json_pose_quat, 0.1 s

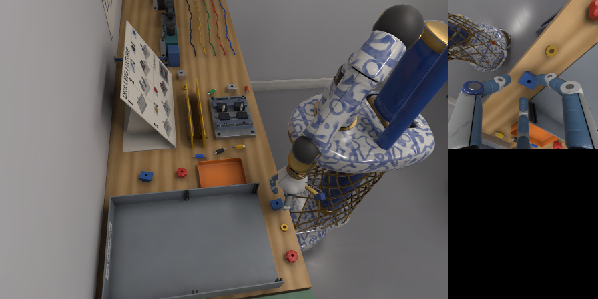R 318 269 57, 0 -1 -100, 99 16 0, 48, tips 0 -32 147, 28 16 147, -27 16 147. Base. Camera 650 692 910, -16 -59 -79, -98 17 7
{"arm": {"position": [0.318, 0.269, 0.057], "rotation": [0.001, 0.648, 0.762, -0.002], "gripper": 0.048, "thumb": [0.000, -0.032, 0.147], "index": [0.028, 0.016, 0.147], "middle": [-0.027, 0.016, 0.147]}, "base": [0.000, 0.000, 0.000]}

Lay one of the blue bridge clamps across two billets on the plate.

{"arm": {"position": [0.319, 0.268, 0.053], "rotation": [-0.001, 0.649, 0.760, -0.003], "index": [0.027, 0.016, 0.147]}}
